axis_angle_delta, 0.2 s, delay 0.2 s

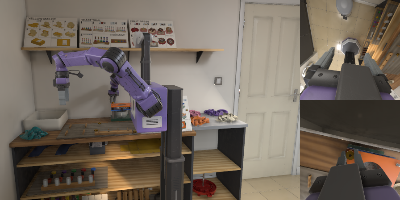R 233 -890 1016, 12 -32 -94, -93 -37 0, 26. L 499 97 1207, 0 0 -100, 0 -100 0, 94. Base. Camera 273 1319 1417, -18 -97 -17, -98 18 0

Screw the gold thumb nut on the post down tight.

right position: 0.0 0.0 0.1; rotation: -0.02 -0.01 -1.00 19.8; gripper: 2.1
left position: 0.0 0.0 0.0
base: 0.0 0.0 0.0
